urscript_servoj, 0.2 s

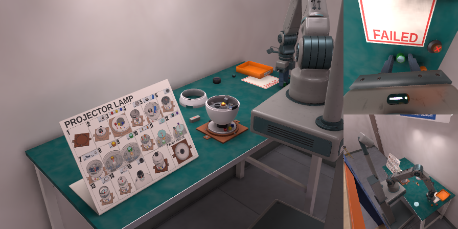R joints 60 51 8 107 -18 23 -41, 348 -386 17, -1 0 -100, 5 -100 0, 40. Torso joints 589. Base. Camera -411 1208 790, 61 -63 -48, -74 -67 -5
servoj([1.0443, 0.8907, 0.1475, 1.8759, -0.3058, 0.4043, -0.7150])
rq_move(162)
set_torso([0.589])
set_base([0.000, 0.000, 0.0000])

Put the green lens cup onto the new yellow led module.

servoj([1.0348, 0.8885, 0.1385, 1.8807, -0.3087, 0.3943, -0.7079])
rq_move(255)
set_base([0.000, 0.000, -0.0002])
